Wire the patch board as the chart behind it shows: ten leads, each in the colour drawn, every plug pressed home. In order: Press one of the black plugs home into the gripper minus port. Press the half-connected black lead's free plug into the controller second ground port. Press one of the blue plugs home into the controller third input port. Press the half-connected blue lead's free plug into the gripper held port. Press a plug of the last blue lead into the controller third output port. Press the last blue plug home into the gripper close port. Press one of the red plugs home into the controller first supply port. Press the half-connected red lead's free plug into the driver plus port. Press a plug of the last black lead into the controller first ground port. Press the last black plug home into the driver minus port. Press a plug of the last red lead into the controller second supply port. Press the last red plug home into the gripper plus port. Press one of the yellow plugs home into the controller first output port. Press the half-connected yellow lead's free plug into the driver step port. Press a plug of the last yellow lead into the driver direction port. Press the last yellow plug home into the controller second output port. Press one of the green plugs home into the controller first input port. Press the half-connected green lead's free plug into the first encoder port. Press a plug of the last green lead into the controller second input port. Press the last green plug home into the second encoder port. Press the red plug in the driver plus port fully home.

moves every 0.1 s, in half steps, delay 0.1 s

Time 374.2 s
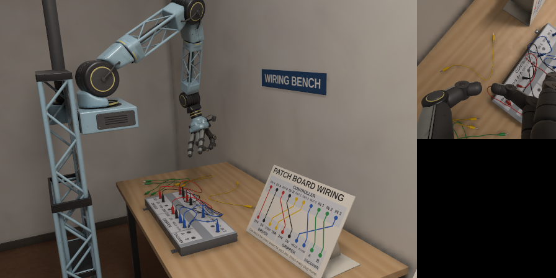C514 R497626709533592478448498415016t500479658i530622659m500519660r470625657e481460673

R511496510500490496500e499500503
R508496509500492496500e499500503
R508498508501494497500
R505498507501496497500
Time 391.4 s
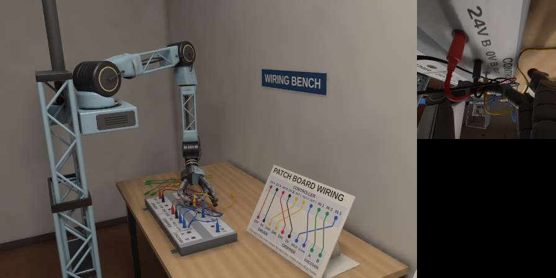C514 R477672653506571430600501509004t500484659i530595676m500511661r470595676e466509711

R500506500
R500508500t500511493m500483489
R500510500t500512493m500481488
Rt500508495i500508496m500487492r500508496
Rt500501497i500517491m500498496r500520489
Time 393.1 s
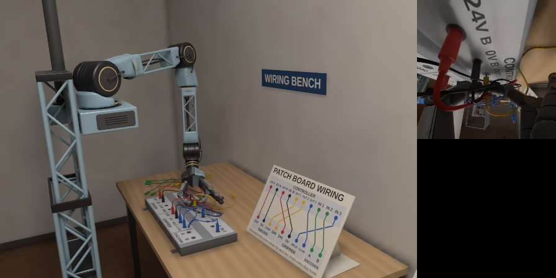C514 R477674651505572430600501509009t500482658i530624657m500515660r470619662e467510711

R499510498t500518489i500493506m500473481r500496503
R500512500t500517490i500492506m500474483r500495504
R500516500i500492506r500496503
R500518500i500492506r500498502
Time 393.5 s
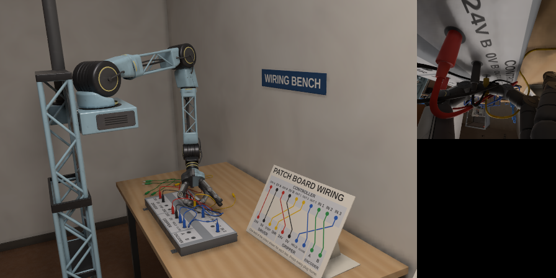C514 R477675651505571430600501509005t500484656i530616664m500513658r470611668e467512711

R502520499i500492505r500498502
R502520499i500492505
R502518499i500492505r500498501
Ri500492505r500497502
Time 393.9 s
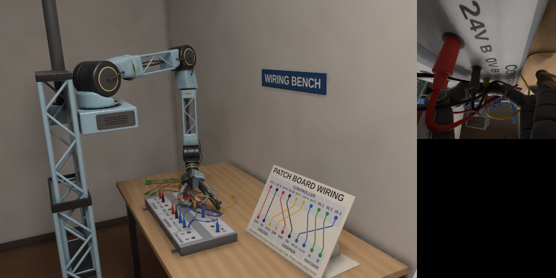C514 R477677651505571430600501509006t500484656i530606671m500513658r470608670e467513711

R503518501r500495503
hold
hold
hold
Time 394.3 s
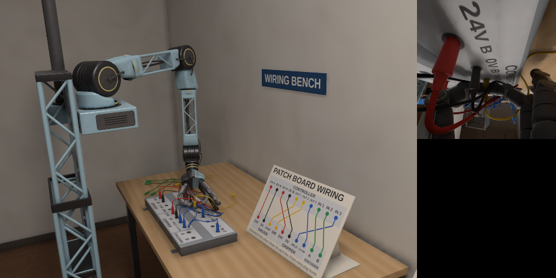C514 R477677651505572430600501509006t500484656i530600675m500513658r470604672e467513711

R502512499r500498501
R502508499t500513493i500505497m500479488r500503498
R502504499t500505498i500513492m500491496r500512492
R501498502t500497501i500522484m500503501r500518487
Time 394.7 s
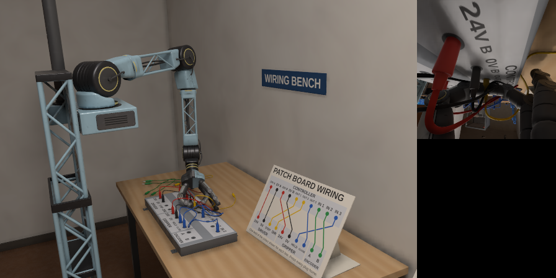C514 R477677651505572431600501509005t500484656i530602674m500513658r470604672e467513711

R500484511t500495502i500519486m500506502r500517487
R498466520502500499500i500513489m500506502r500512491
R497440528512500502500t500496501e480422500
R495420528523500503500t500499500m500501500e461390501
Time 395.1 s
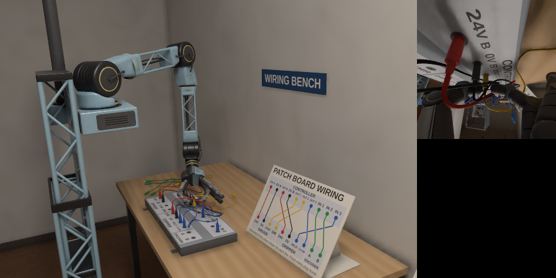C514 R477670655505574433600501509016t500479658i530623658m500519660r470625657e465505712

R499406527528500503500e457372492
R504400520528500503500i500501500e463370479
R509400516527502501500e468372466
R522398521523500497500e470376456
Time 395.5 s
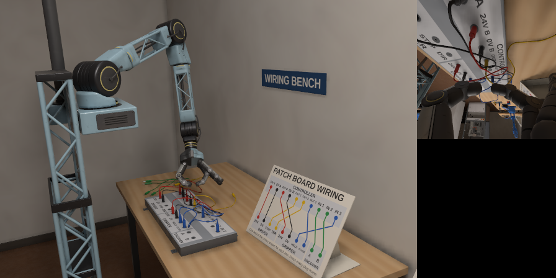C514 R477652659504585447600501510016t500479658i530626656m500519660r470624658e457484710

R533402527517500493500e469388454
R538432533513498484500e448432490
R539466535509498476500e420482532
R538486538507498471500e399514559
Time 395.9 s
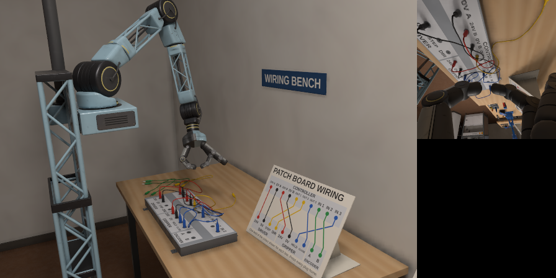C514 R484635665512590459599491510016t500479658i530625657m500519660r470624658e449462703

R538488538508498468500
R546488541512496467500
R557490551515492465500
R566494561518490466500
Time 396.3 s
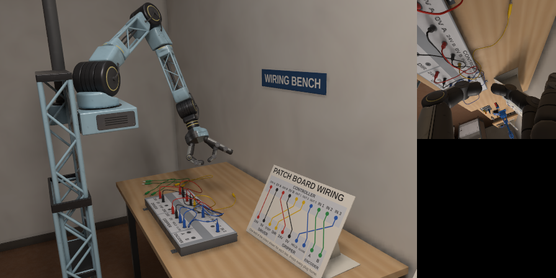C514 R493632674532588466595469510016t500479658i530625657m500519660r470624658e429466715

R566496561529486481500e453542531
R564500551540478502500e542500491
R560504537548476516500e599482466
R549508529551476522500e615490459
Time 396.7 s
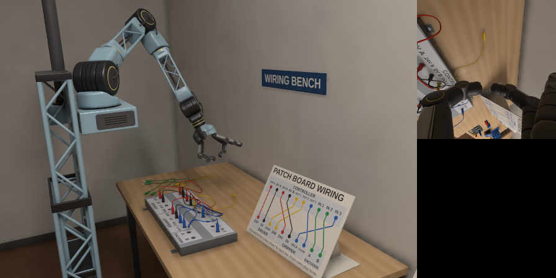C514 R507631686542590491591460512016t500479658i530625657m500519660r470624658e422471720

R538510527552478523500e618508460
R535510524551480526500e611532469
R534512518551482528500e607556475
R532516514551484528500e608576477
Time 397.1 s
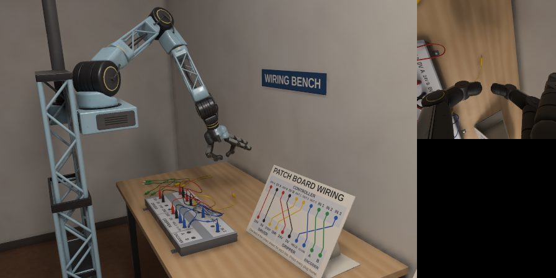C514 R515633693525592529594470513016t500479658i530625657m500519660r470624658e444472713

R529520516551486528500e606594478
R529522518551488528500e604610474
R529546516547490523500e602622469
R529582516538492518500e602628458
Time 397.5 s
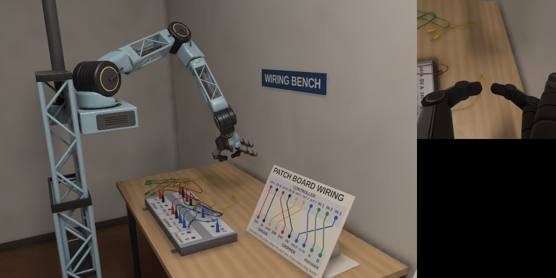C514 R522638698504577563598483515016t500479658i530625657m500519660r470624658e468496707

R522614515526494510500e586632458
R513630510516498506500e562628467
R504628505e548608466
R501618502504502500500e542594466
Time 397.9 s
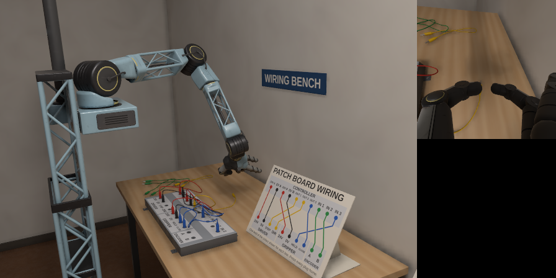C514 R526658701497569573598487516016t500479658i530625657m500519660r470624658e480515701

R502600499e526582474
R499580498e513570484
R497558499
R497538499
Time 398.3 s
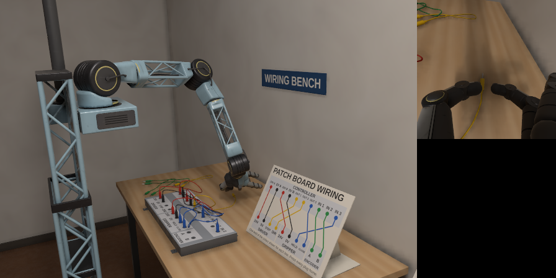C514 R526679701498568574598486515016t500479658i530625657m500519660r470624658e486535695

R499520498
hold
hold
hold
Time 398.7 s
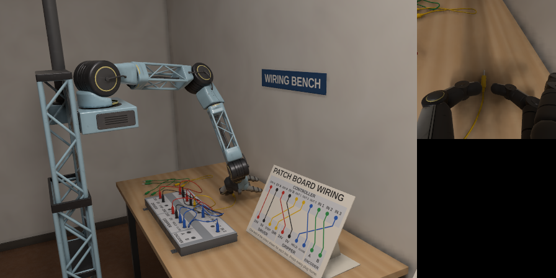C514 R526681701498568574598486515016t500479658i530625657m500519660r470624658e486537694

R500500500
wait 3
R498500505
R498502510502498499500
R498504512
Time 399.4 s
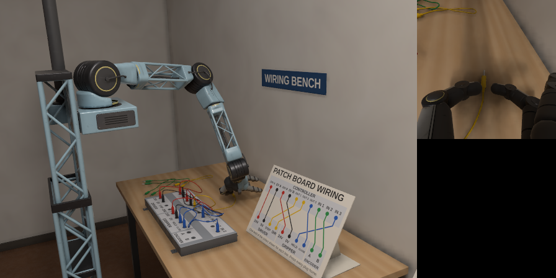C514 R526681702498568573598486515016t500479658i530625657m500519660r470624658e486536695

R498506510
R498504510
R497506508
R500508504
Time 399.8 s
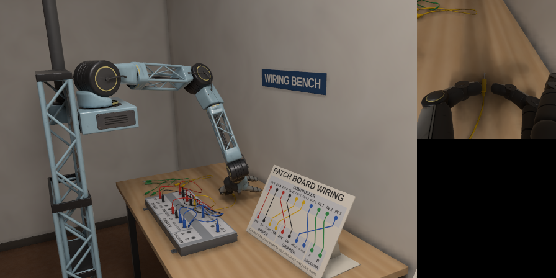C514 R525682704498567574598486516016t500479658i530625657m500519660r470624658e485537695

R499510503500498500500
R501510502
R500510500
R499512498
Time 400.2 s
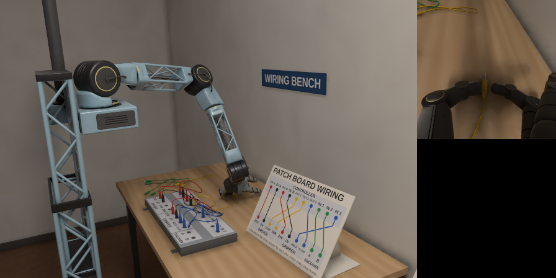C514 R525684705497567574598486517016t500479658i530625657m500519660r470624658e485539695

R499512498
R500512500
R500510500e493512505
R500510500e493512505
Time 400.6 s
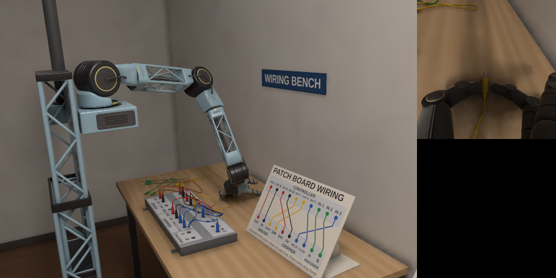C514 R525687705497567574598486517016t500479658i530625657m500519660r470624658e486541694

R500500500
hold
hold
hold
